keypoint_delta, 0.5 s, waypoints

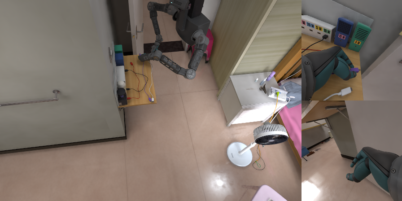R 89 1811 1622, 32 67 -67, -91 0 -42, 14, tips 15 27 124, 15 68 126, 6 43 74, -10 40 66. L -77 1511 1370, -31 61 73, 89 -9 45, 4, tips 15 -32 124, 16 -58 125, 7 -44 67, -10 -42 60. Base. Camera 2357, 1 87 50, 100 -1 0

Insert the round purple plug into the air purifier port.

R500500500504500502496500498t500499500i499500500m500500500r500500500 L507492509443489483459492477t502496499i501505498m500500500r500500500 B500500500
